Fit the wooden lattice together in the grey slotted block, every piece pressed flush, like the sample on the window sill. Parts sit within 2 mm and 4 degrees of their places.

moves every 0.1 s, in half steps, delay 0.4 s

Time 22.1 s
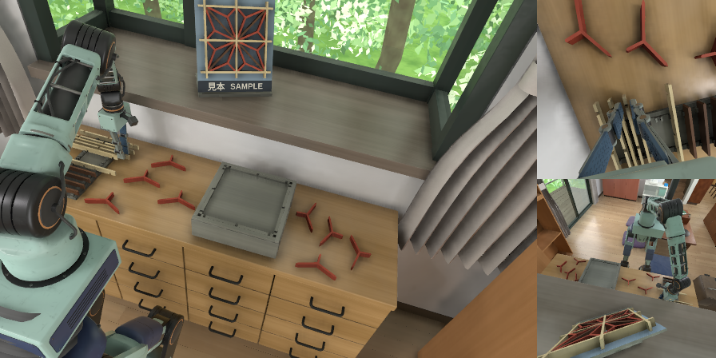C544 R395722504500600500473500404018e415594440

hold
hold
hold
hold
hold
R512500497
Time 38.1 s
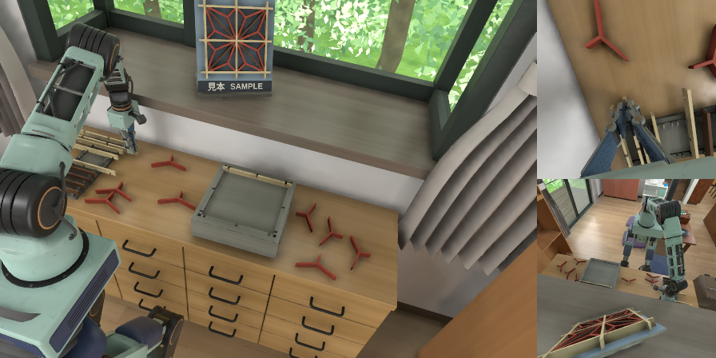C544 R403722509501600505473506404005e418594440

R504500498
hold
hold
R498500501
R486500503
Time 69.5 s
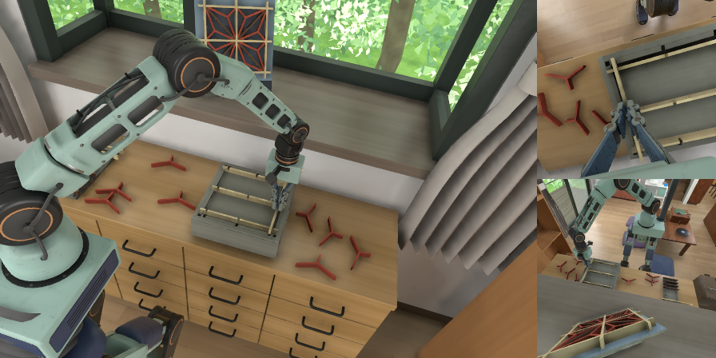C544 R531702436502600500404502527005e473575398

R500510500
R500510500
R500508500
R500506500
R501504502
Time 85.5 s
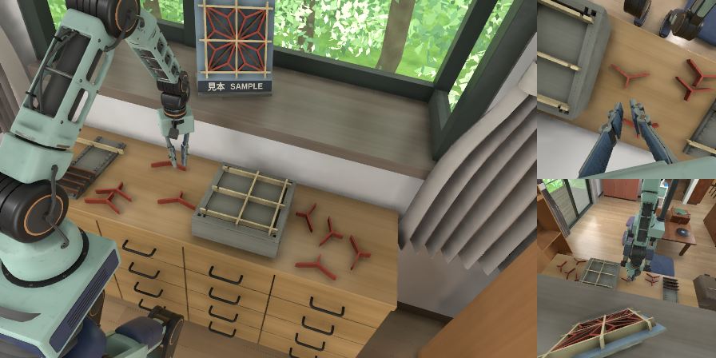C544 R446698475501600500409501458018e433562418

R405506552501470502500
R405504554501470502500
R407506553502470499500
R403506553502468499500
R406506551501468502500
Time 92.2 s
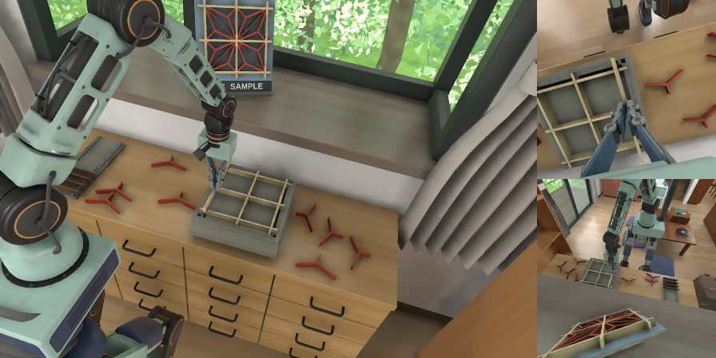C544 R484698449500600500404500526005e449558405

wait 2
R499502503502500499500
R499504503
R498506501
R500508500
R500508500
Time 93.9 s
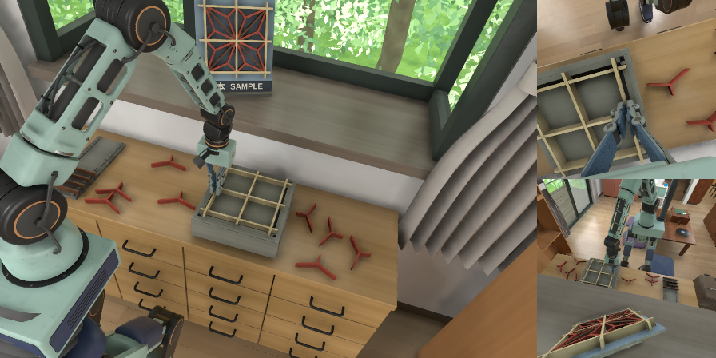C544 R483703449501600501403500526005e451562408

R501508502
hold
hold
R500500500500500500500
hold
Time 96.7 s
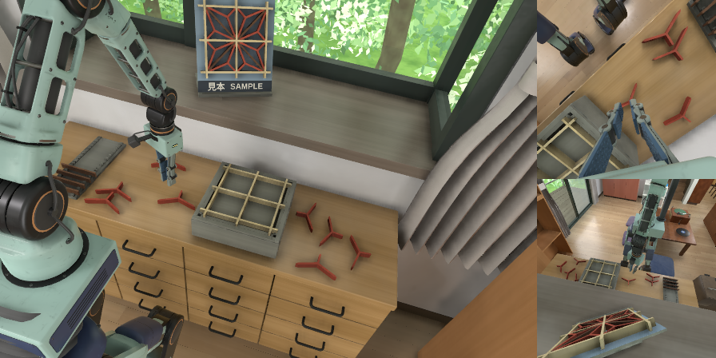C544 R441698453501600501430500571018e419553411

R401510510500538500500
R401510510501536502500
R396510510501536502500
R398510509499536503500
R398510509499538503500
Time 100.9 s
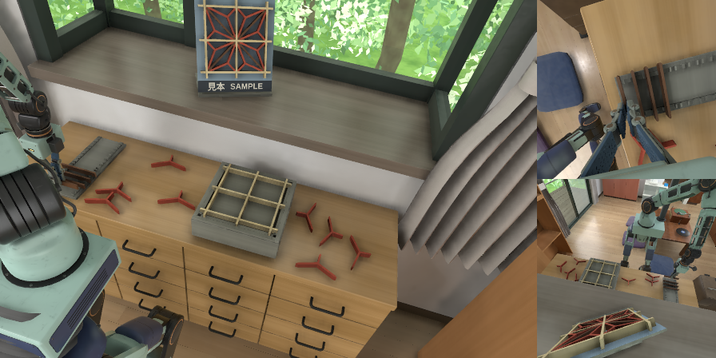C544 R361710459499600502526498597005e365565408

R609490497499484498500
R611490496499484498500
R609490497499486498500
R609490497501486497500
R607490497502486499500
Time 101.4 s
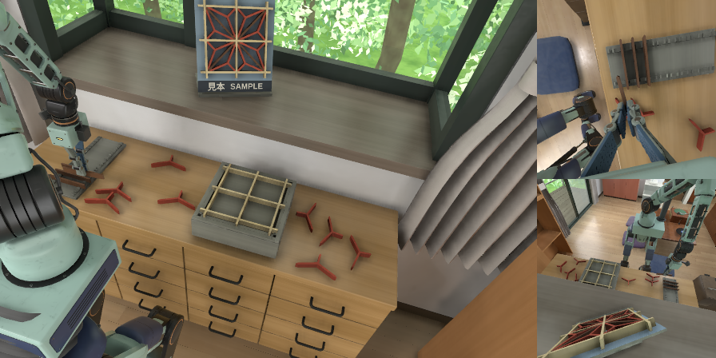C544 R386702459500600502514498599005e382557411

R609490497499484498500
R611490496499484498500
R609488497501486497500
R610488498501486497500
R610490498499484498500
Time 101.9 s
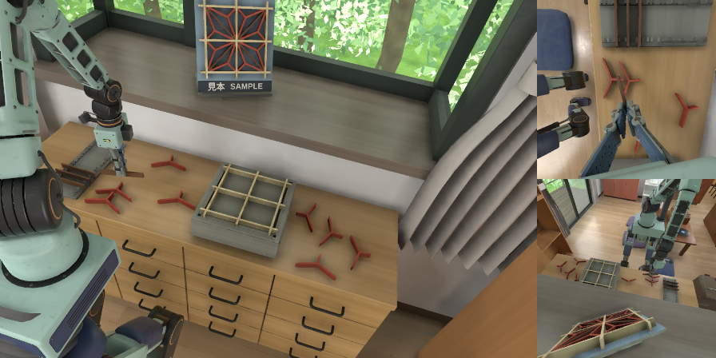C544 R416699458500600502500498600005e401554413

R609490497499486498500
R611490496501486497500
R608490495501486497500
R607490497499486498500
R607488497499484498500
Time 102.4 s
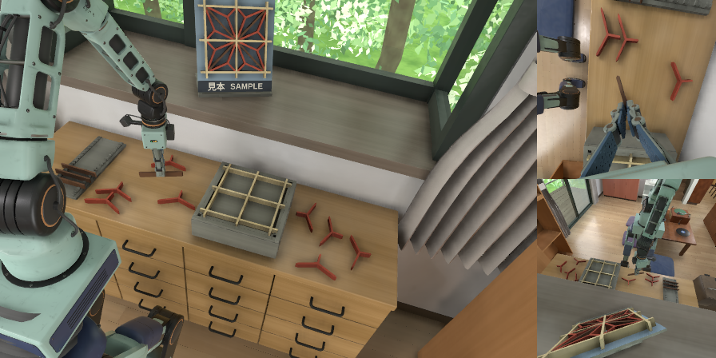C544 R446696458501600502485498599005e418555414

R609490497501484497500
R609490497501486497500
R611488498501486497500
R607490497501486497500
R606490495501486497500
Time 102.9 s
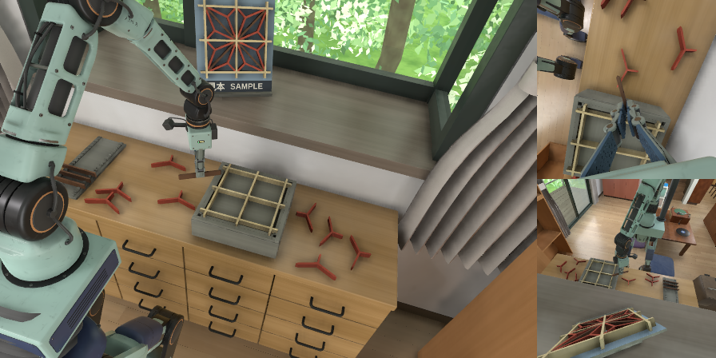C544 R473693458502600502472499596005e432558414

R607490497501486497500
R607494497499484498500
R590514498499488498500
R570536497501492497500
R537540500
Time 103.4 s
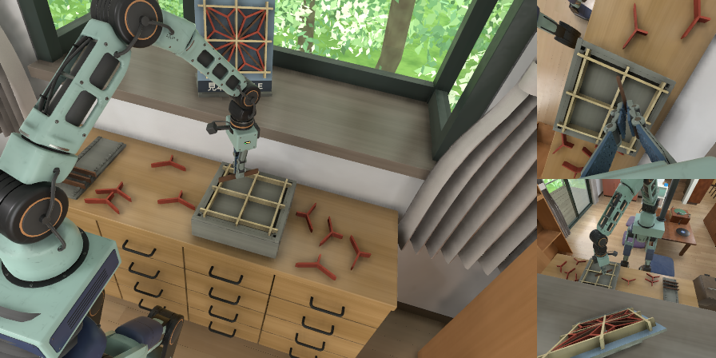C544 R506690457503600502458499591005e451567412

R512532502501498497500
R501518502
hold
hold
hold
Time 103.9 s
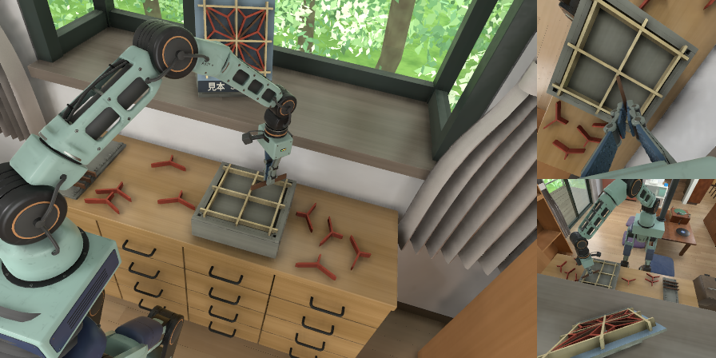C544 R525696457503600502451500587005e462577413

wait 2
R500504500501500502500
R498510501
R500512500
R500512500502500499500
R500510500
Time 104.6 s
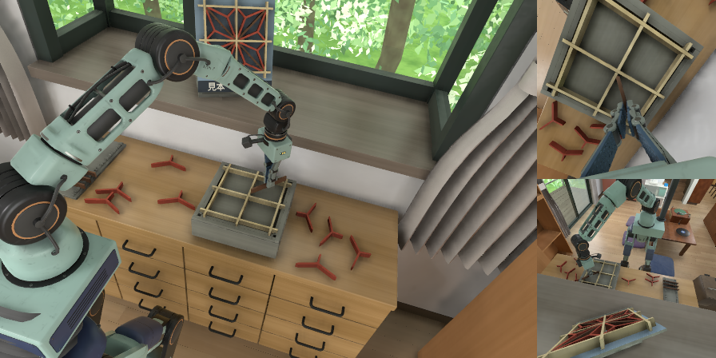C544 R525698457504600502450500587005e462579413

R497506497
R495504498
R496504500499500503500
R498506501496500506500
R503508501496500506500
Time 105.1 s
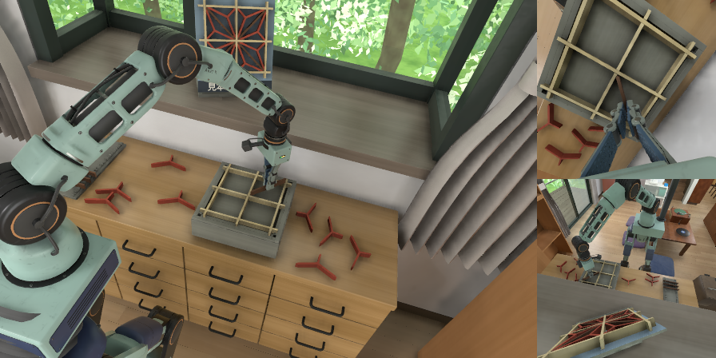C544 R524701457503600503450499587005e463580413

R503510501
R503510501
R503510501500500500500
R500510500
R500510500
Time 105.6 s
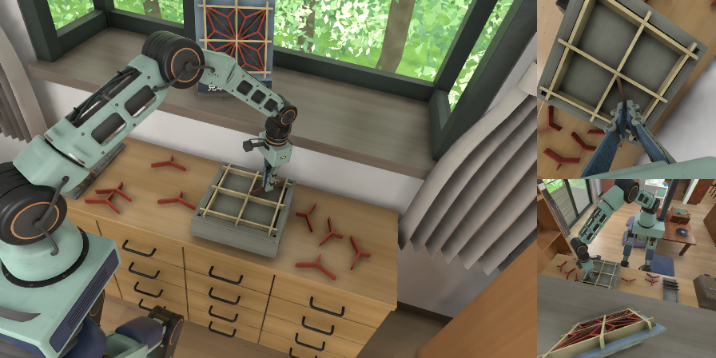C544 R524703457500600501450499587005e465583414

R500510500
hold
R500504500
hold
hold
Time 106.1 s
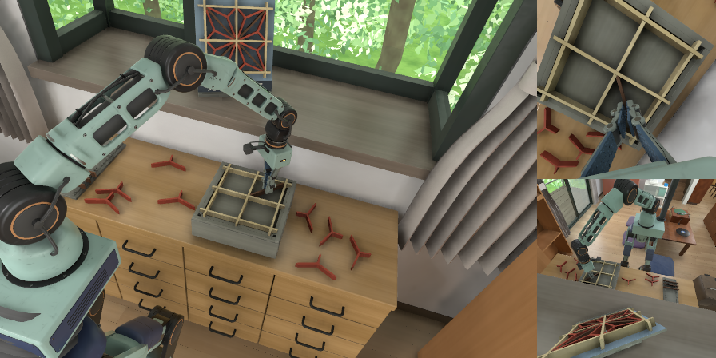C544 R524706457500600501450499587005e465585415

R500504500500500500512
hold
hold
hold
hold
hold
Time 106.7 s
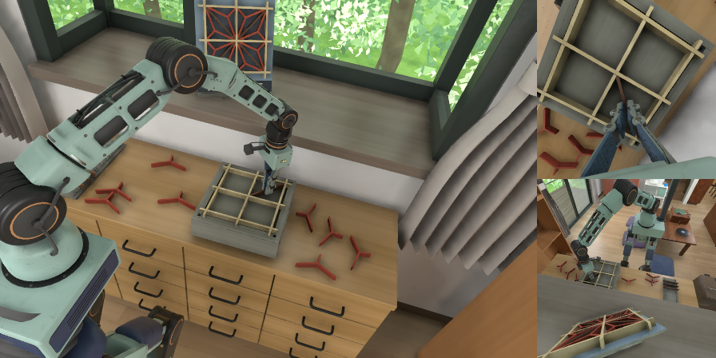C544 R524706457499600501450499587016e466585415

R500478500
R494458500
R467450503500504500500
R437456504500510500500e448444504
R412474508500512500500
R399494507498514501500
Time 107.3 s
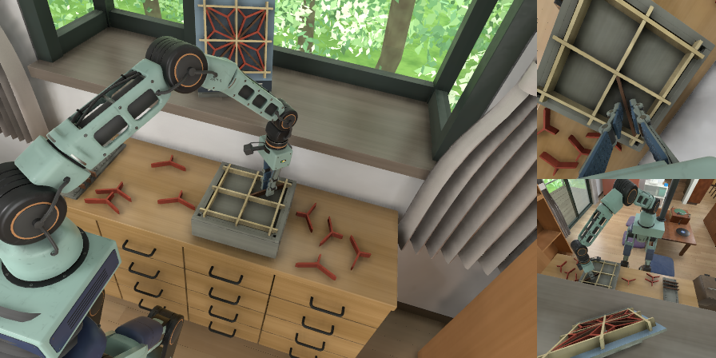C544 R524703457500600501450499587018e464582414

R397506507498514501500
R393506509498514501500
R391504508499516503500
R393504507501516502500
R393506507500514500500
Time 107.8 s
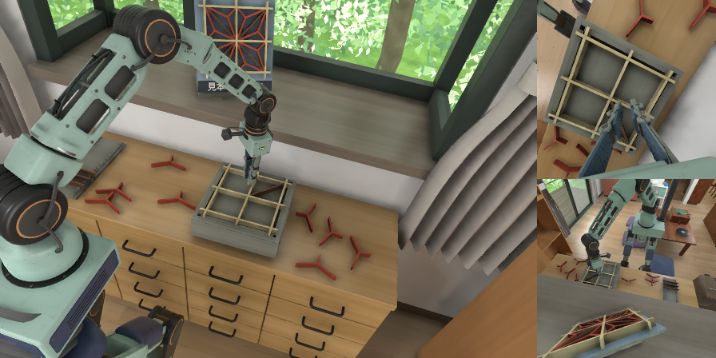C544 R503696458500600501459499591018e449568415

R393504509498514501500
R392504510499514503500
R395506506499514503500
R393506507498514501500
R393504509498514501500
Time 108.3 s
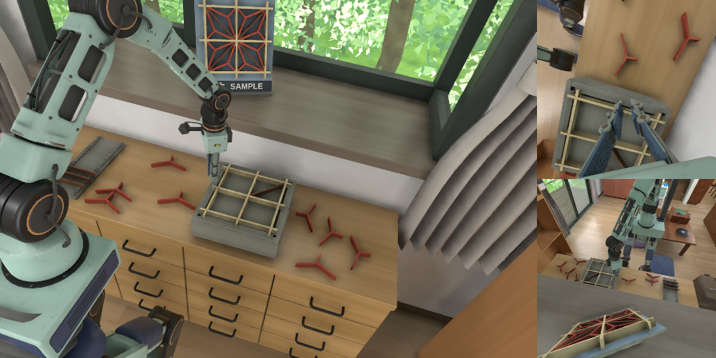C544 R474697460500600502473499596018e431561416

R393504509501516502500
R396504506501516502500
R395506506500514500500
R393506509498514501500
R393504509499514503500
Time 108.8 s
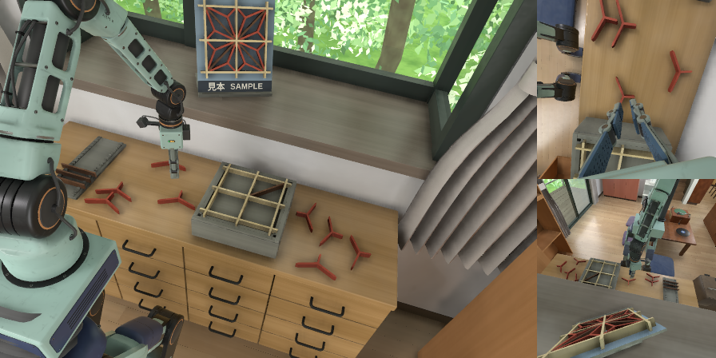C544 R444699462500600501486499599018e414557417

R393504509501514502500
R393504507500514500500
R393506507500516500500
R393506509500516500500
R393504509501514502500
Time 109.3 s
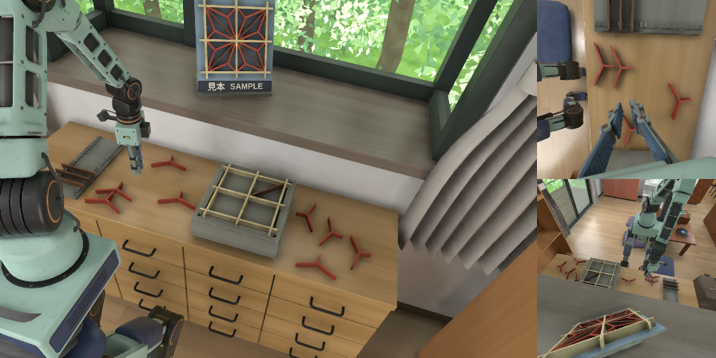C544 R415700463499600501500499600018e396557415

R393504509501514502500
R395506506498514501500
R393512509500514500500
R403522507501514502500
R431542506501510502500
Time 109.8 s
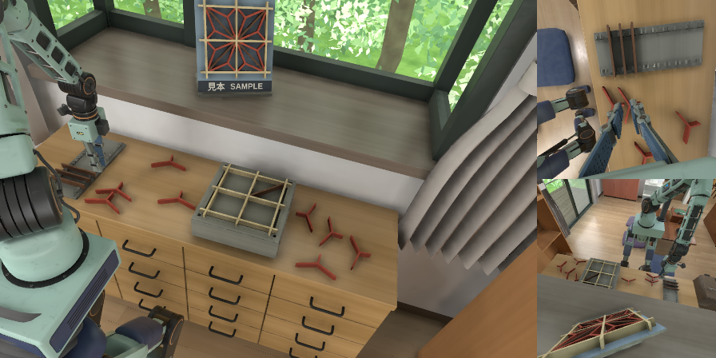C544 R386701465500600502515498599018e378560412

R455560506501506502500
R480556504
R494536502
R500516500
hold
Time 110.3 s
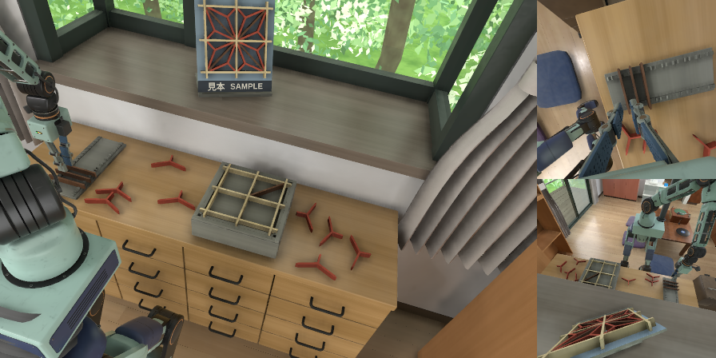C544 R362709467500600501526499596018e364570412

hold
R500500500
hold
hold
R500510500
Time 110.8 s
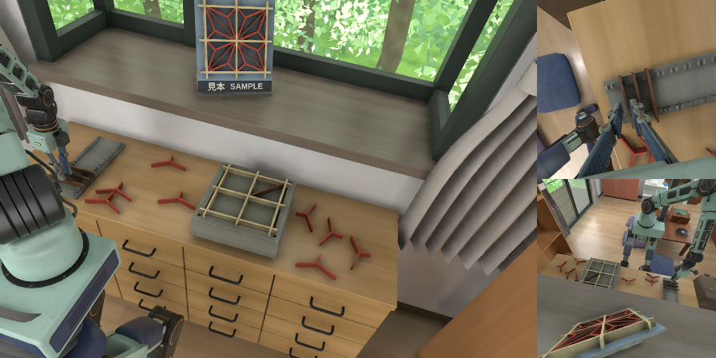C544 R360715467499600502527499596018e363573414

R500522500
R500526500
R500524500
R501516502
R501510502
hold
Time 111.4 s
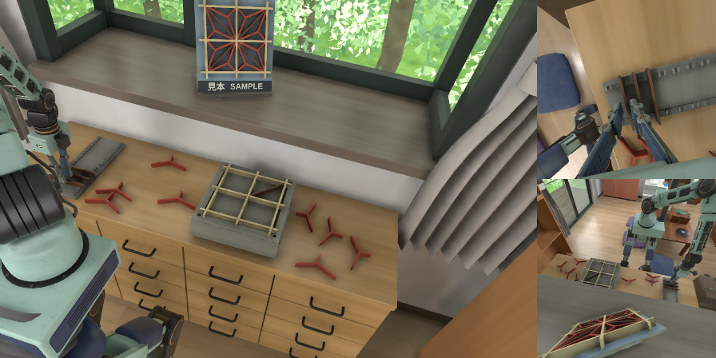C544 R360719467499600502527499596018e363576416

hold
R500500500500500500482
hold
hold
hold
hold
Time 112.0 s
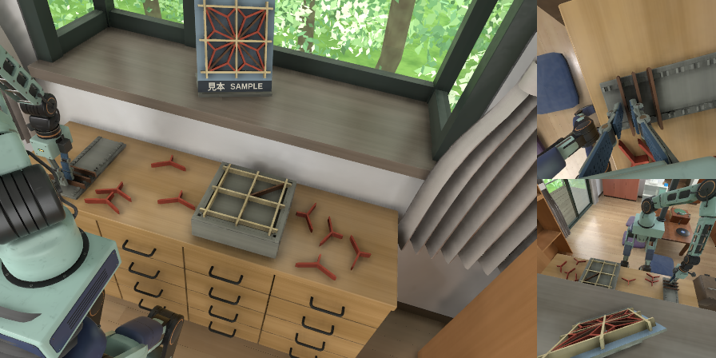C544 R360722467499600502527499596018e363578417

hold
hold
hold
R499480498
R504458498
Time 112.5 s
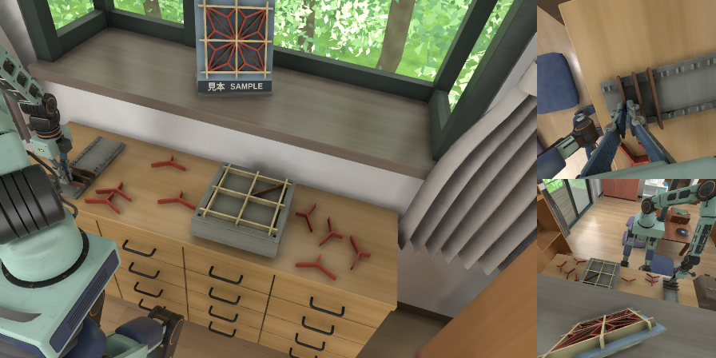C544 R360722467499600502527499596005e363578418

R521438498500504500500
R542432498497508499500
R569448495497510499500e530460488
R594472496497514499500e538474504
R606486495497516499500
R608486495497518499500
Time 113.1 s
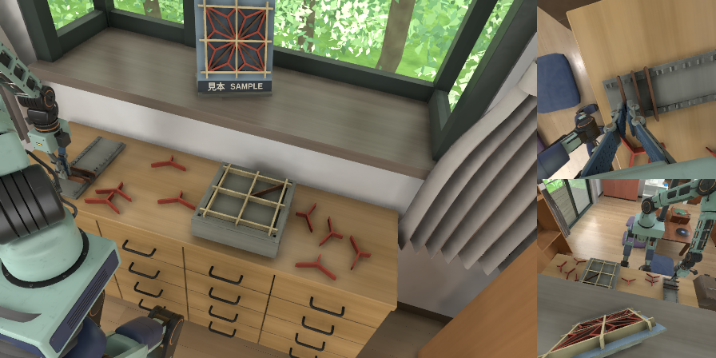C544 R363712467499600502529498596005e366569413

R604486496499518498500
R604486496499516498500
R604486494499516498500
R606486495499518498500
R607486497499518498500
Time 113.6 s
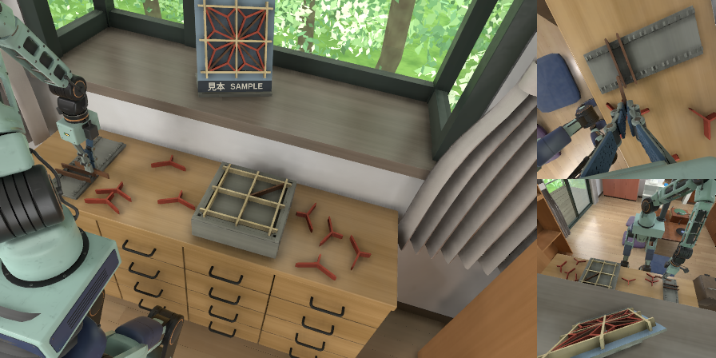C544 R390704466500600500542500591005e379563415

R604486496497516499500
R606486495497516499500
R606486495499518498500
R604486496499518498500
R606484495499516498500
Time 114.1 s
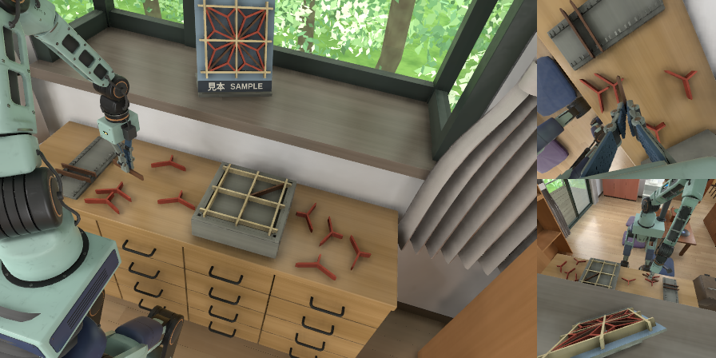C544 R418700465501600500556500583005e393561418

R604486496499516498500
R604486496501516497500
R607486497501518497500
R606486495499518498500
R606486495499516498500
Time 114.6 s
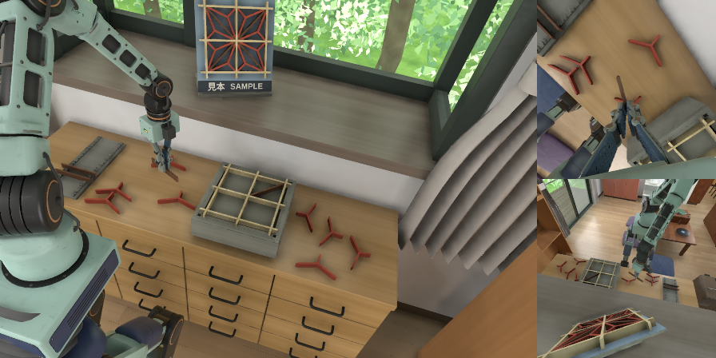C544 R448696464501600498569500573005e407562422

R606486495499516498500
R604484496501516497500
R602490495501516497500
R585512496501514497500
R566534497499510498500
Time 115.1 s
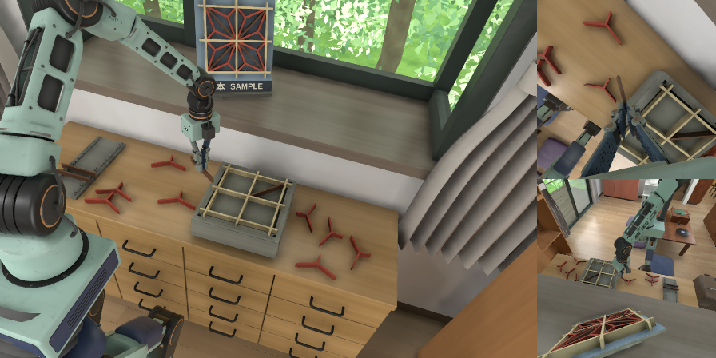C544 R477692464502600497579500561005e422568425

R536540498499506498500
R513532499
R501516502
hold
hold
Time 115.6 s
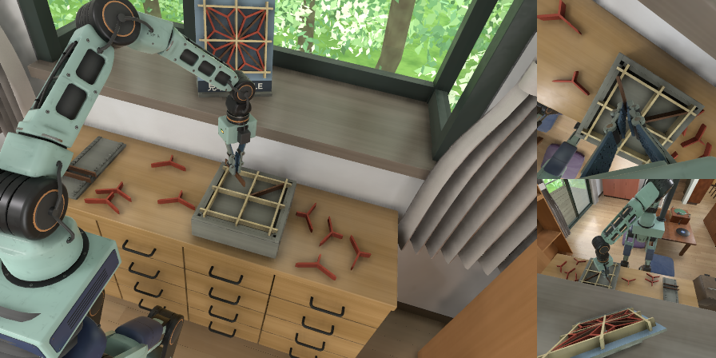C544 R500695463502600496586500550005e435577429

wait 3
R501500502502500499500
R501502502
R502506499
R500510500
R500510500
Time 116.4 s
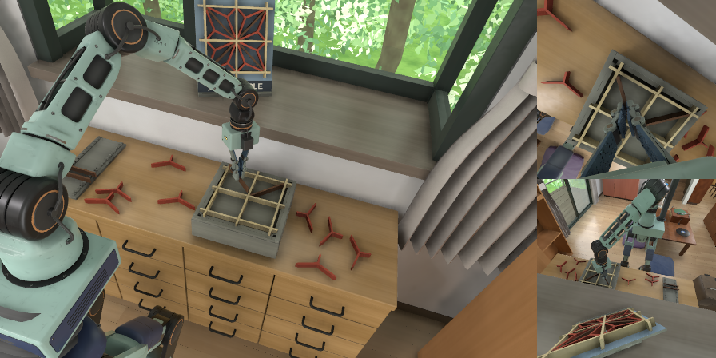C544 R500699463503600497587499550005e435578429

R499508503
R498504505
R498502505
R499502503503500501500
R500506500505500502500
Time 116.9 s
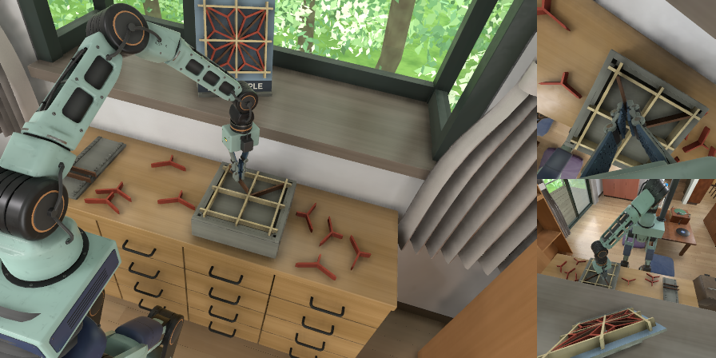C544 R500701463503600497587498550005e436579429

R501510497506500504500
R501510497505500502500
R502512499
R500512500
R500512500
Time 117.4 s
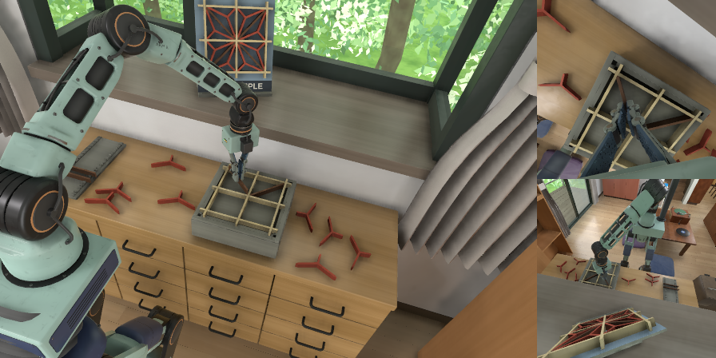C544 R500702464502600500587498550005e437579429

R500508500
R500506500
R500506500
hold
hold
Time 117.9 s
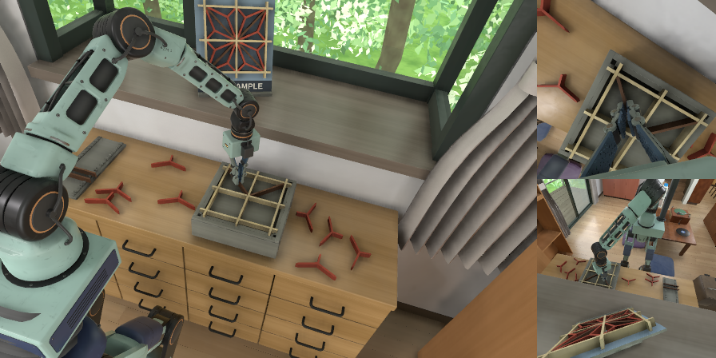C544 R500705463502600502587498550005e439580429

hold
R500502500498500501512
hold
hold
R500500500
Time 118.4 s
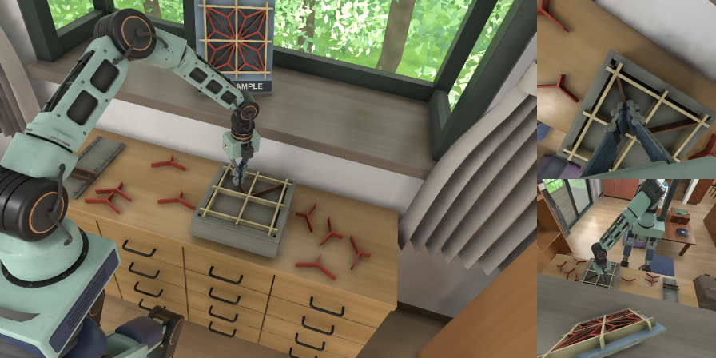C544 R500705463501600502587498550005e439580429

hold
hold
R500496500
R500478500
R491460499
R462454503500494500500
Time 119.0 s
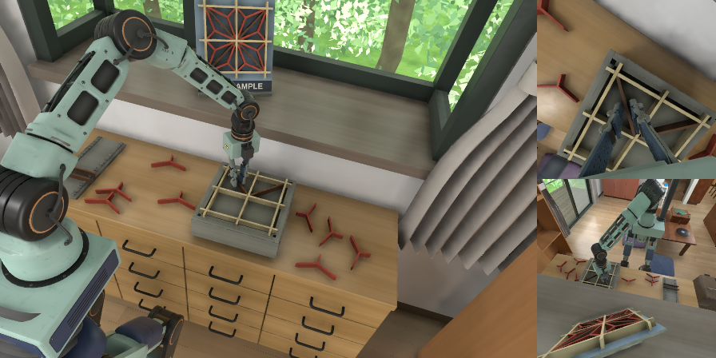C544 R500706463501600501587499550018e439581429

R431460505500488500500e442456491
R406478508500484500500
R394500511498484501500
R390510511498482501500
R392510510498482501500
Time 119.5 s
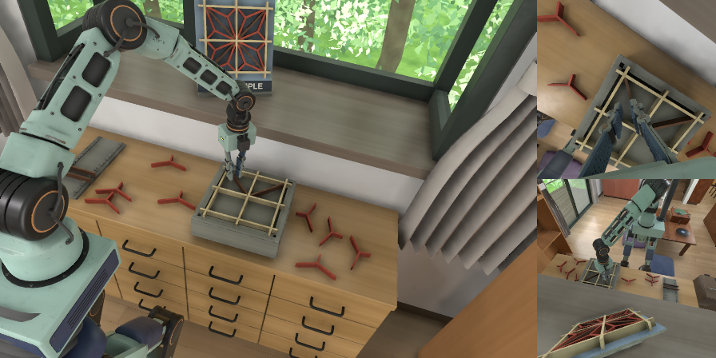C544 R492697464501600502584498554018e431573427

R389508509498482501500
R390510511500482500500
R386510512501482502500
R390510511499482503500
R390508511499482503500
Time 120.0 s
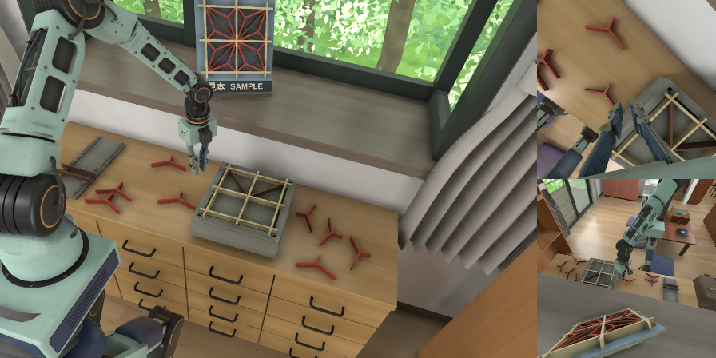C544 R463698466501600501574498567018e414565424

R389508509500482500500
R390508511500482500500
R390510511498482501500
R392510510499482503500
R392510510501482502500
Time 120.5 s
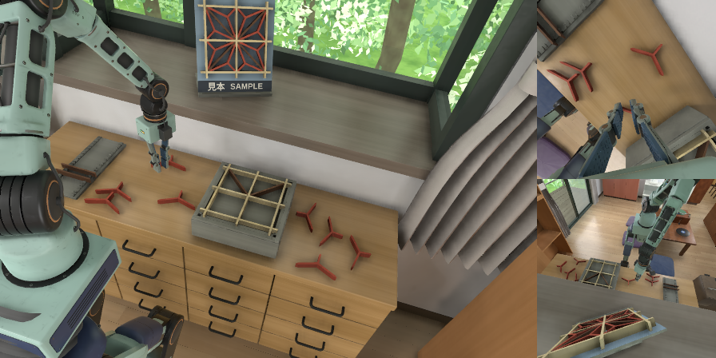C544 R432700469501600502562498579018e399562421

R390510511500482500500
R390508511500482500500
R390508511501482502500
R393508509501482502500
R392510510500482500500
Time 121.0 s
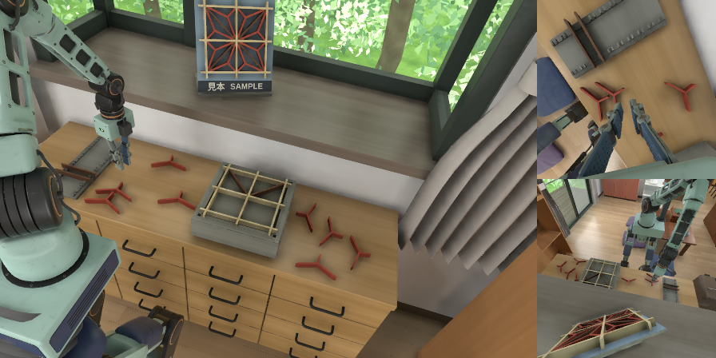C544 R402703471500600501547499588018e384564418

R393512509500484500500
R411530509501486502500
R434546508501490502500
R466546505501494502500
R487536501
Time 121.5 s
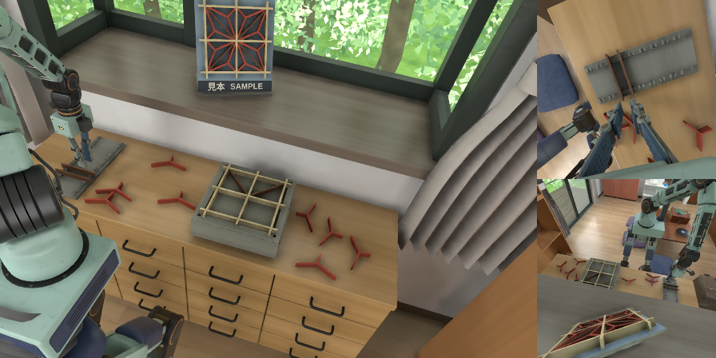C544 R371706473500600501532499595018e369569415

R500520500
hold
hold
hold
R501516502
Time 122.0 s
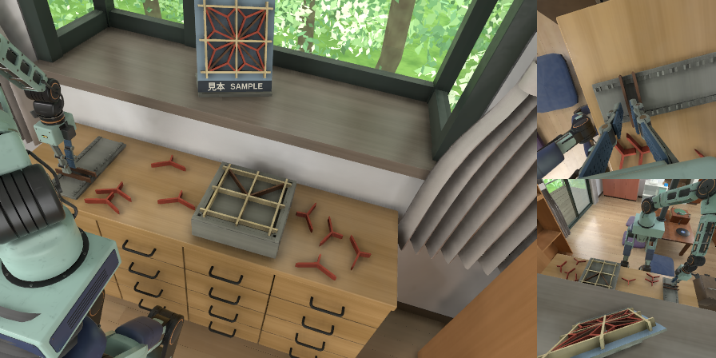C544 R362716474499600501527499596018e364577418

R501530502
R501532502
R500520500
R500510500
hold
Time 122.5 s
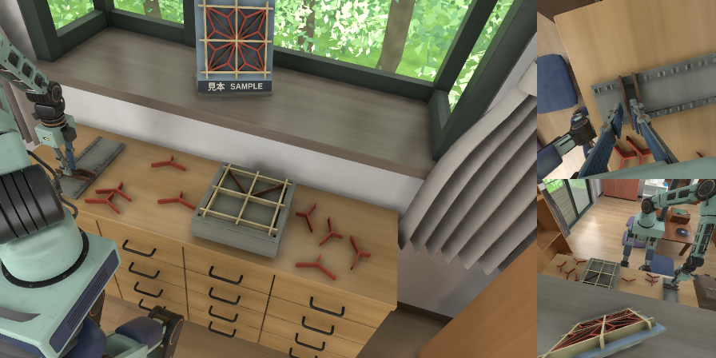C544 R362719474499600501527499596018e364579419

R500500500
R500500500500500500482
hold
R500500500
hold
hold
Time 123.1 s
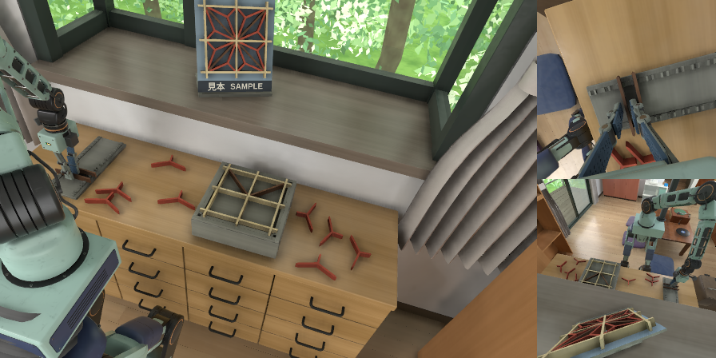C544 R362722474499600502527499596018e364581421

hold
hold
hold
R500480500
R502456499
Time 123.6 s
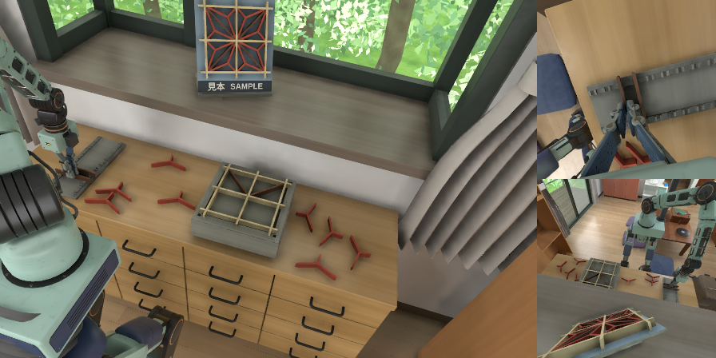C544 R362722474499600502527499596005e364581421

R513432495500502500500
R530422490499504498500
R558434483497508499500
R583460475497512499500
R599478472497516499500
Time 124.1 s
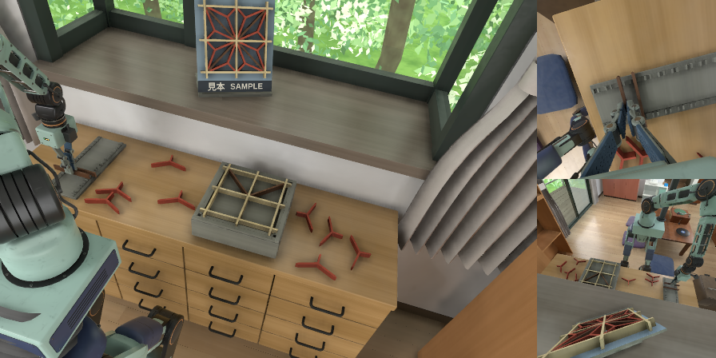C544 R363713474499600502527498596005e365574417

R601488472498514501500
R601492472497514499500
R601490472499514498500e539482501
R603490471499516498500
R602490469497516499500
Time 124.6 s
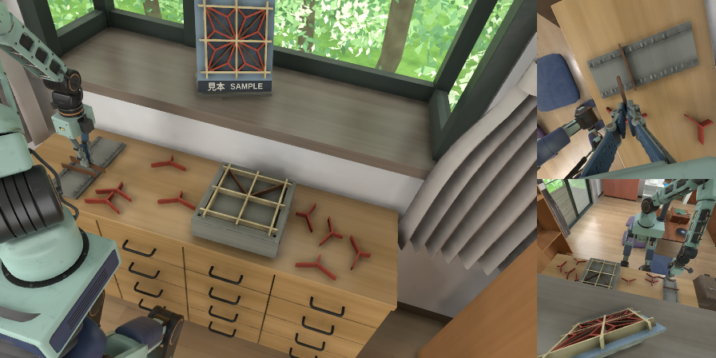C544 R386702468499600501538499593005e377562414

R601490472497514499500
R603490471499514498500
R603490471499514498500
R603490471499514498500
R603490471499516498500
